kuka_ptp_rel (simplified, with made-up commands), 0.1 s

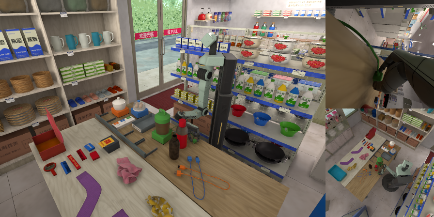R joints -45 -9 117 -114 103 35, 153 377 20, -12 82 -55, -99 -15 0, 19, tips 20 30 149, 20 84 150, 8 52 90, -13 49 80. Torso joints 569. Base. Camera 280 1626 1043, 11 -86 -49, -99 -11 -1

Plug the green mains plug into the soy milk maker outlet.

GRIP(13.8)
SET_thumb({thumb_x 0.0, thumb_y 0.9, thumb_z 0.0})
SET_index({index_x 0.5, index_y -1.1, index_z 0.0})
